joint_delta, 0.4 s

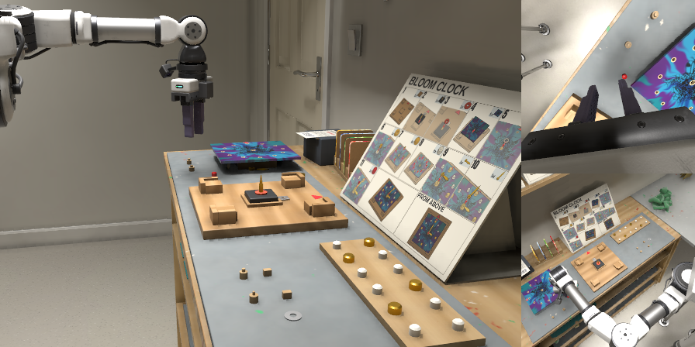R joints -68 102 90 96 78 89 38, 740 177 948, 0 0 -100, 91 42 0, 34. Torso joints 614. Base. Camera 42 -823 1182, 65 71 -27, 74 -67 0

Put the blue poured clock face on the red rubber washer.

R505522518474478487208540 B500500500
